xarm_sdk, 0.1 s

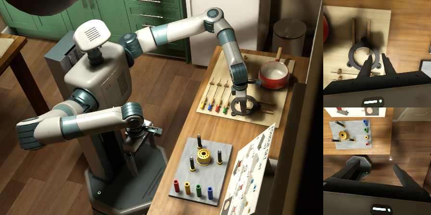R 501 -344 340, 0 0 -100, 0 -100 0, 128. L 664 269 54, 9 6 -99, 36 -93 -2, 36. Base. Camera 1125 -1001 1588, -41 54 -74, 87 48 -13
right.set_servo_cartesian([501.5, -343.9, 339.7, -180.0, 0.1, 0.0])
right.set_gripper_position(850)
left.set_servo_cartesian([664.0, 269.4, 54.1, -178.7, -6.0, 20.8])
left.set_gripper_position(242)
base.move(0.0, 0.0, 0.0)

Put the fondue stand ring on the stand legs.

right.set_servo_cartesian([501.4, -343.8, 339.8, -179.9, 0.1, 0.0])
left.set_servo_cartesian([664.0, 269.3, 50.6, -178.7, -6.0, 20.8])
